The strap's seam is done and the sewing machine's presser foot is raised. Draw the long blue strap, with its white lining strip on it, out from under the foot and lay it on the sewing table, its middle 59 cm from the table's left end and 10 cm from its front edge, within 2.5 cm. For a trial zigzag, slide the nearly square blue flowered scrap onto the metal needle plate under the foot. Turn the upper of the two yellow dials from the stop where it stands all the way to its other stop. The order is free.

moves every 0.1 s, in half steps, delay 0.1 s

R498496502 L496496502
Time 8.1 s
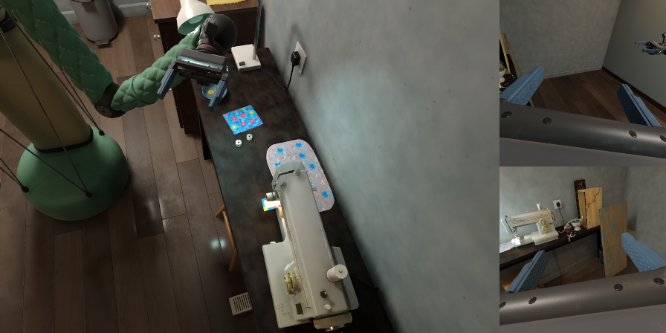C562 R336651247596507472473487405110e236715358 L472639361470507405405507530110e394718426

L500498498500500496500e506498506
L502502492498502492500e510500518
R496498502 L506506482498504484500e519498534
L509512470497504474500e525496531
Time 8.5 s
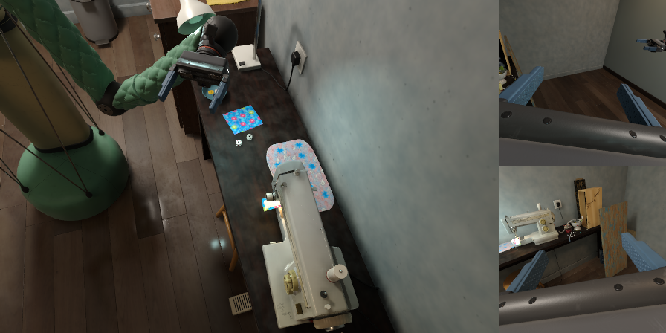C562 R336651247596507472473487405110e236715358 L472640360470507405405510531110e395718428

L515516462495504466500e524492513
L517520456493506464500e522490495
L517520454495506462500e522488491
L517520454497504460500e522488491
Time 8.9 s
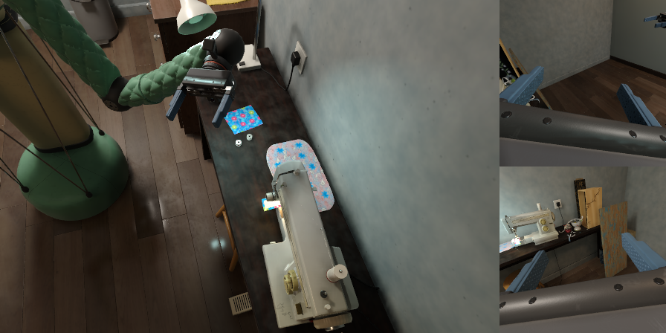C562 R336651247596507472473487405110e236715358 L476645351468512406413535534110e400716432

L519522452499500462500
L521524451501496462500
L523524451503492460500
L523524453503490462493
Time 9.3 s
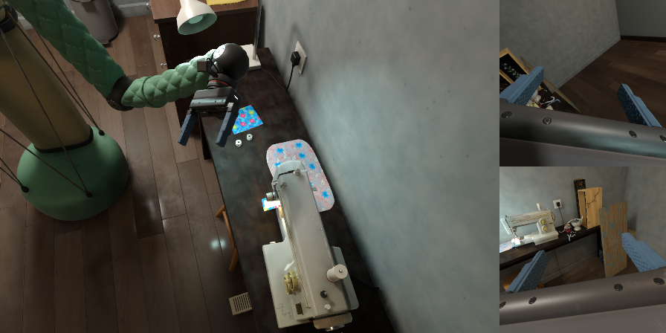C562 R336652247596507472473487405110e236715358 L481650340473521406426558534110e403715432

L523524453505488462500
L525526451505486462476
L525526453507486464500
L523526455511484466476
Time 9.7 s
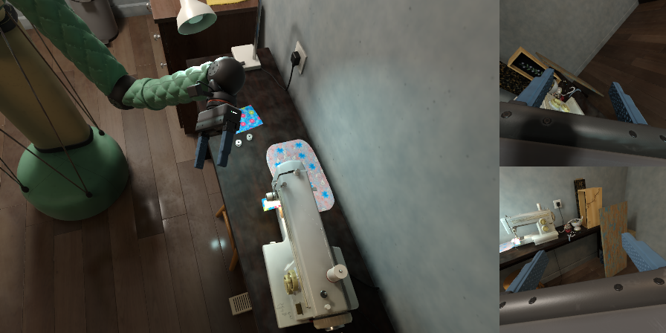C562 R336652247596507472473487405110e236715358 L487657329488530405442576531082e405714433

L525524457513480468500
L525524459513480468478
L523524461513480468500
L523524461515480470494
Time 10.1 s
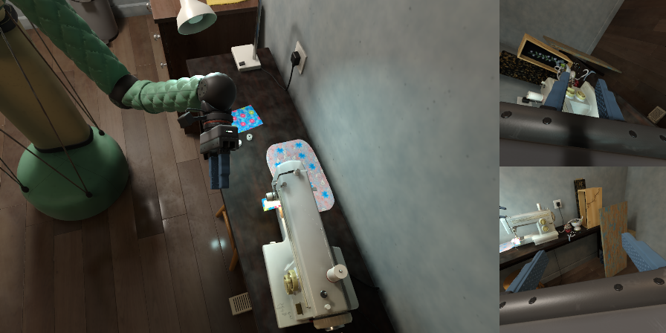C562 R336651247596507472473487405110e236715358 L493663320508539408458585533039e406713433

L523524461517480470500e499496480
L523522463519480472500
L521522465519480472500
L521522469519480474500
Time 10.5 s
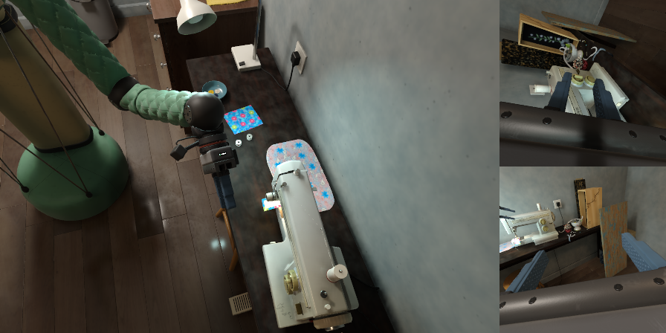C562 R336652247596507472473487405110e236715358 L498669311530547417472588539033e406713431

L519524470521480473500
L519522470523478473500
L519520470523480473500
L519520470521480473500
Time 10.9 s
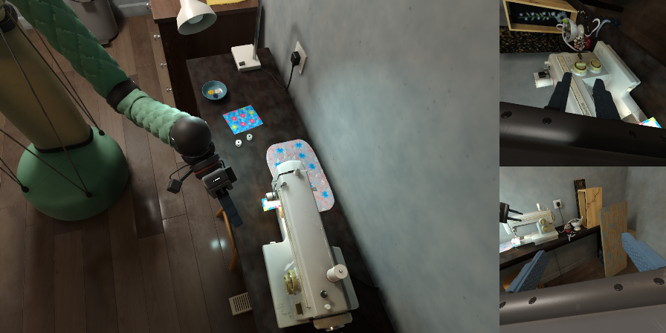C562 R336651247596507472473487405110e236715358 L503675304551551431483585550033e406712427

L519520472523482473500
L517520474525482475500
L517518476527482477500
L515518478527484477500
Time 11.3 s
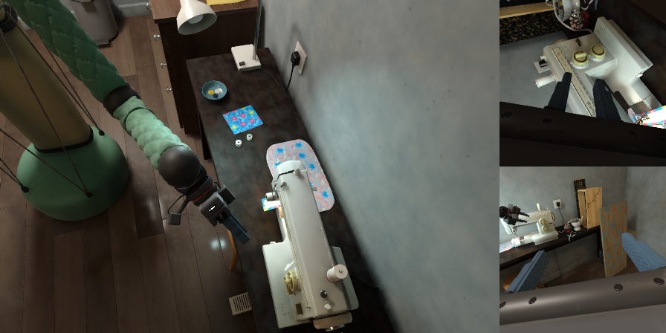C562 R336652247596507472473487405110e236715358 L508680298568551448490577563033e406710420

L515516478529484477500e513480462
L513516478529484477500e515478460
L515514476527484477500
L513516478527484477500
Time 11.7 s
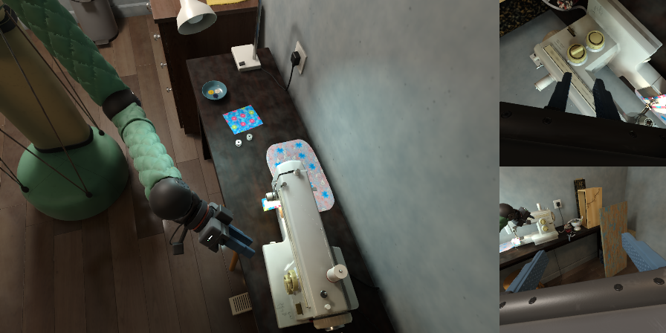C562 R336652247596507472473487405110e236715358 L511684293580549465493565576033e408707413

L513514478527486477500
L511514478531486477500
L511514480531488479500
L511514480532490481500
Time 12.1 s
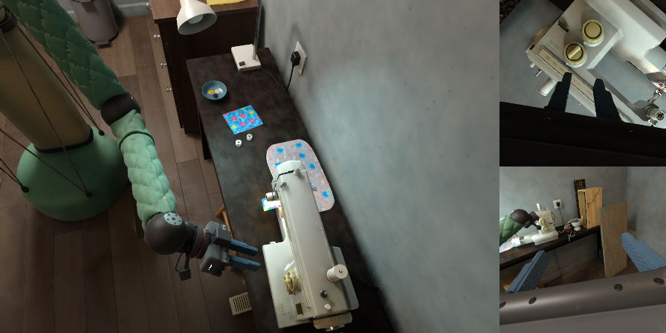C562 R336652247596507472473487405110e236715358 L515689287591538487494545589033e410703405

L511512480532490481500
L509510480534490481500
L507512480534492481500
L507510480534492481500
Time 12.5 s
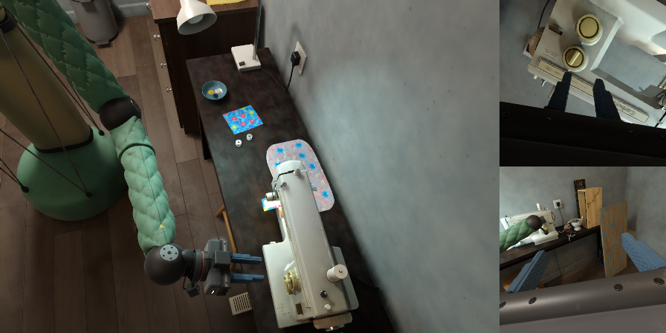C562 R336652247596507472473487405110e236715358 L518693283596527502492524597033e413697397

L509510480534490481500
L510510482532490481500
L507510480530492483500
L508508482530492483500
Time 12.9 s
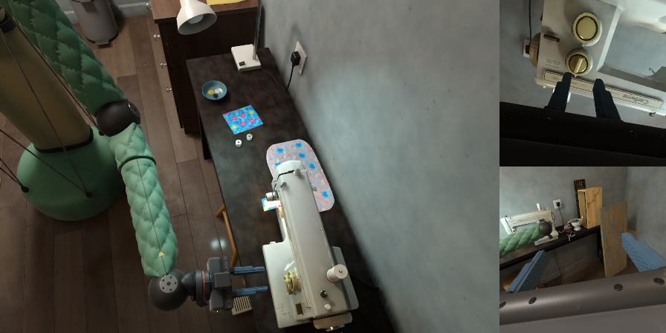C562 R336652247596507472473487405110e236715358 L521696278598511513487501599033e415690388

L506506486524494487500
L502502490516496492500
L498498496508498496500
hold
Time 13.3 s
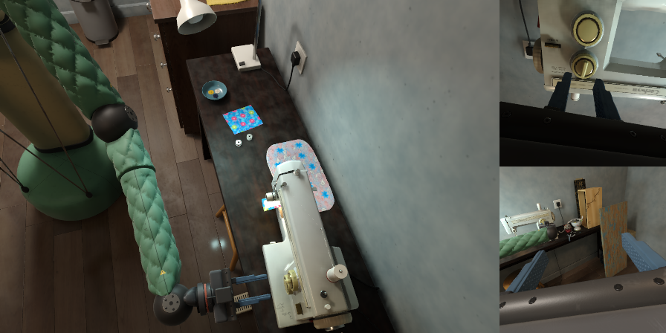C562 R336652247596507472473487405110e236716359 L522698275598500518482486597033e416684381

hold
L498496502500500500500
hold
L504496504
L518496508
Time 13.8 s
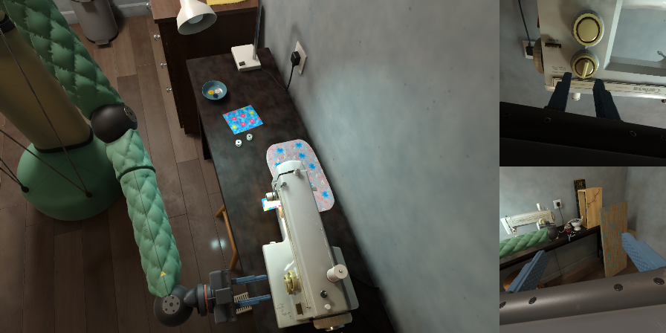C562 R336651247596507472473487405110e236716359 L522698275598500518482486597033e416683380

L534494511
R498496502 L544494515
L544496515
L536496513
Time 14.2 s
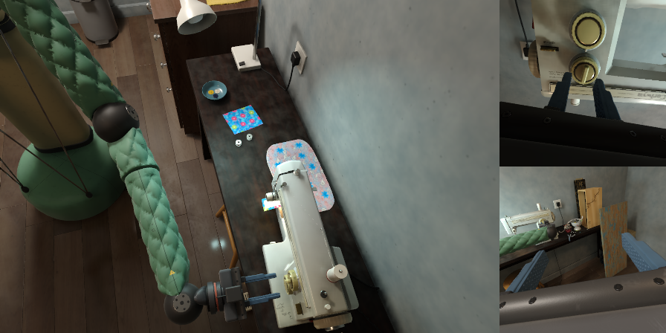C562 R336651247596507472473487405110e236715359 L529698276598500519482486597033e419680379

L520494507
L506494506
hold
L496494502500500500467
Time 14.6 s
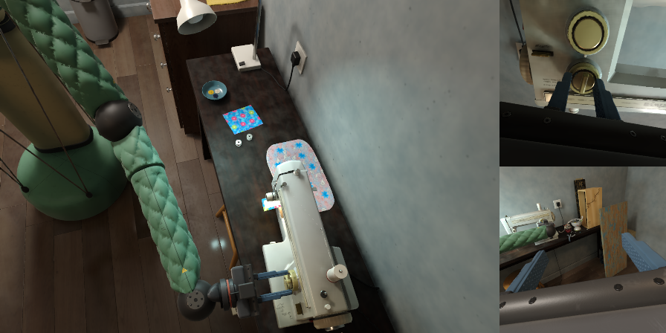C562 R336651247596507472473487405110e236715358 L535698278598500519482486597033e421677378

hold
hold
hold
L498496502
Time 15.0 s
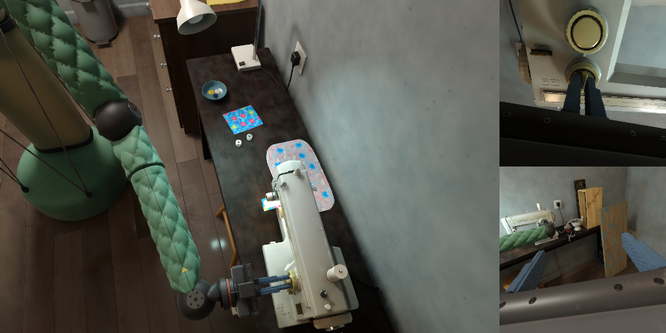C562 R336651247596507472473487405110e236715358 L535698278598500519481486597008e421677378

hold
L498496500506500500500
L498496500526502503500
L498496500548502509500
L498496500576500514500
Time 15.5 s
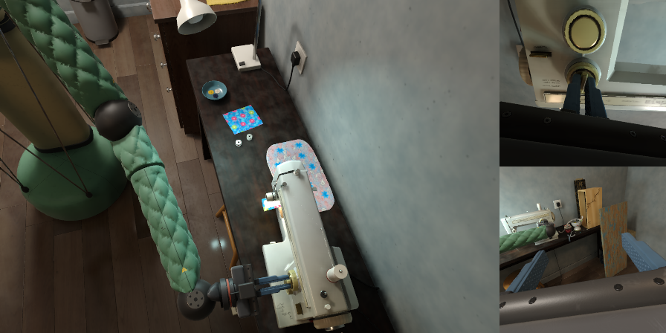C562 R336651247596507472473487405110e236715358 L535698278598500519482482597008e421677378

L498496500594500518500
L498496500603500519500
L498496500609500519500
L498496500609500521500
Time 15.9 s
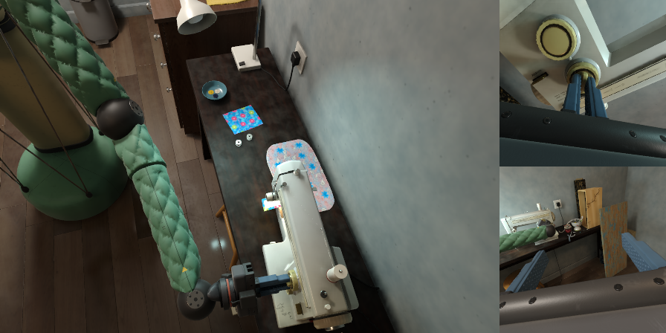C562 R336651247596507472473487405110e236715358 L535698278598500519488424564009e423676379

L498496500607500519500
L498496500611500521500
L498496500609500521500
L498496500607500521500
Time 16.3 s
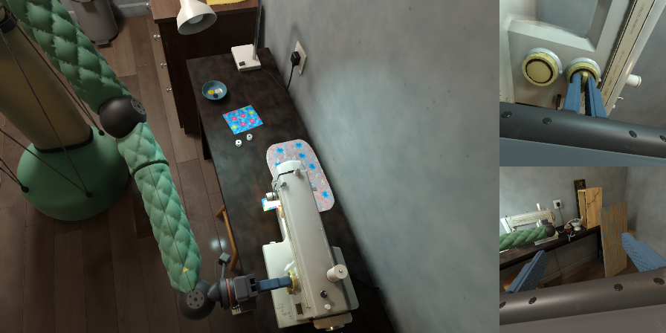C562 R336651247596507472473487405110e236715358 L535698278598500519502400491009e424675380

L498496500601500519500
L498496500588500518500
L498496500576502514500
L498496500558502511500
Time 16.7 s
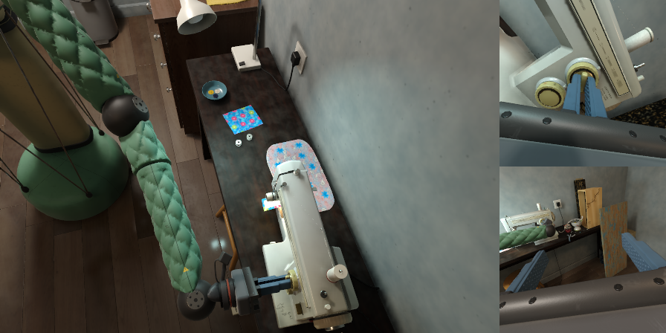C562 R336651247596507472473487405110e236715358 L535698278598500519514432428009e426674380

L498496500540500509500
L498496500522500505500
hold
hold
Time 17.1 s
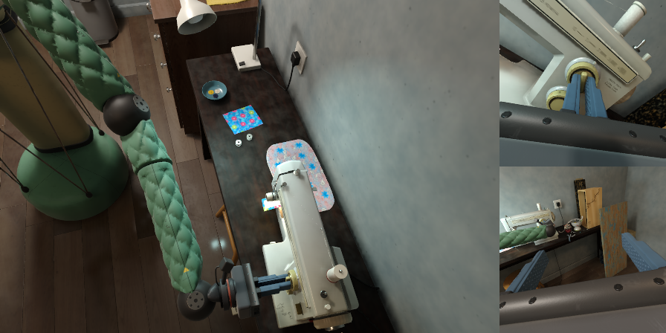C562 R336651247596507472473487405110e236715358 L535698278598500519517457411009e427673380

L498496500504502502515
hold
hold
L498496500506500502500
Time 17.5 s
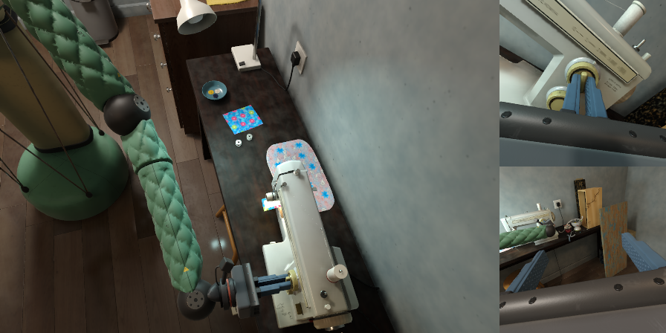C562 R336651247596507472473487405110e236715358 L535698278598500518517458411020e427673381

hold
hold
L492494506500500500503
L480494503
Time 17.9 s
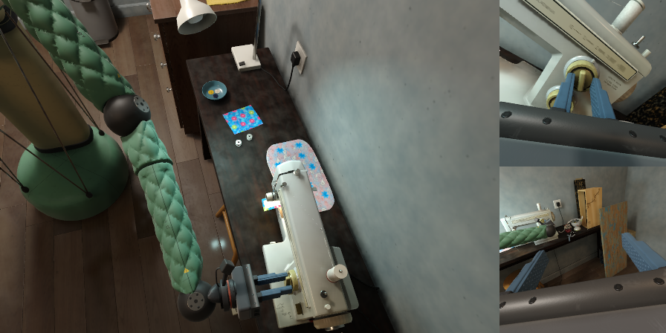C562 R336651247596507472473487405110e236715358 L535698277598500519517460410027e427673380

L466496499500500500505
L446498499496500502500
L436500506490498506500e484520506
L451504525480496512500
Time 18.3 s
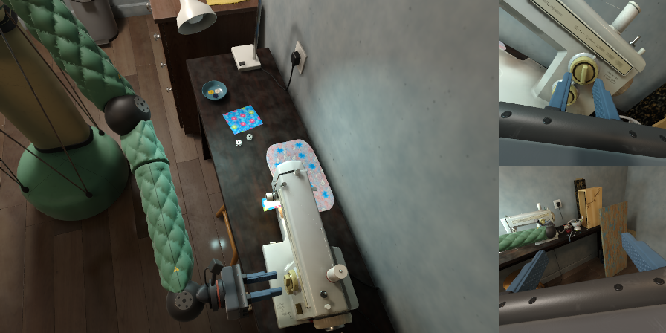C562 R336652247596507472473487405110e236715359 L527699277598502519518458411032e426677383

L475506543472494517500
L489510554470494519500
L491514556468492519500
L491514556468492517500
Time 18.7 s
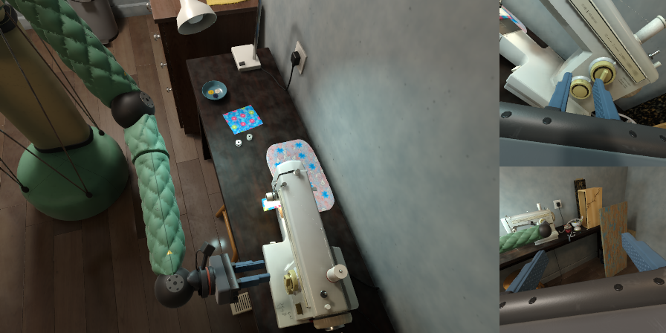C562 R336651247596507472473487405110e236716358 L522701286596518520527445421032e426685393

L489516556468490517508
L490518560468490515500
L488520562466488513516
L488522564466488509500
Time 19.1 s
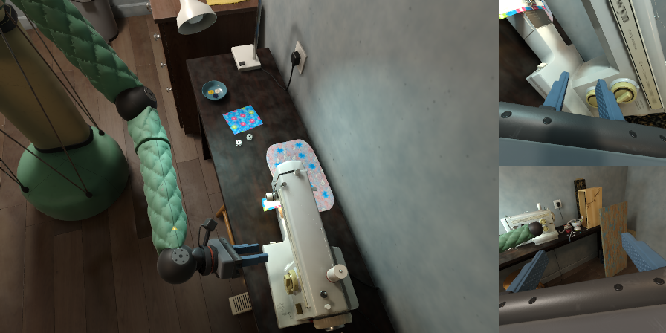C562 R336651247596507472473487405110e236716358 L520706298592534520539431438048e425692404

L488524566466486505500
L490528568466486503500
L490530568466486501500
L490530568466488497500
